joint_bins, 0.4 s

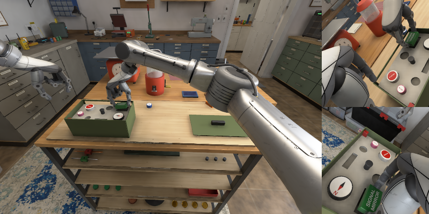R joints 95 13 -62 66 104 -73 -17, 628 206 958, -10 -10 -99, 0 99 -10, 29, tips 14 20 134, 16 81 136, 7 48 68, -11 47 60. L joints 47 97 -24 119 101 -67 13, 560 407 1045, 0 0 -100, -88 48 0, 32, tips 13 -18 134, 16 -84 135, 7 -47 80, -11 -43 72. Torso joints 580. Base. Head 3 36. Camera 143 7 1300, 81 4 -59, 5 -100 0

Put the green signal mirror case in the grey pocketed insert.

124 129 129 131 128 130 128 34 128 129 128 128 128 128 128 128 128 128 128 128 128 128 128 128 128 128 128 78 128 128 128 128 128 128 128 128 128 128 128 128 128 128 128 128 128 128
